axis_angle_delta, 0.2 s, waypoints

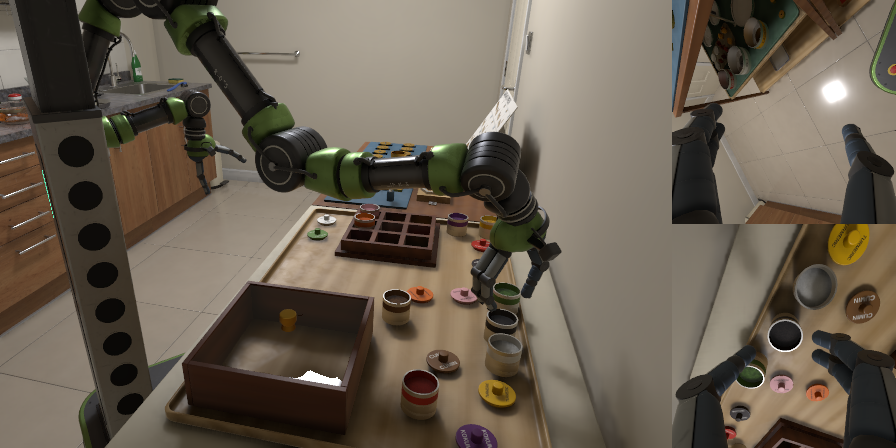R 397 -775 97, 0 0 -100, -97 23 0, 62, tips 0 -40 146, 12 39 146, -12 39 147. L 308 218 56, 57 0 -82, -82 0 -57, 126, tips 0 75 145, 12 -74 147, -12 -74 147. Base. Camera -215 -1165 510, 52 76 -40, 82 -57 1

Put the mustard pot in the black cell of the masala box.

right position: 0.0 0.0 -0.3; rotation: -0.98 -0.19 -0.11 0.2; gripper: 6.2; thumb: 0.0 0.0 0.0; index: 0.0 0.0 0.0; middle: 0.0 0.0 0.0
base: 0.0 0.0 0.0
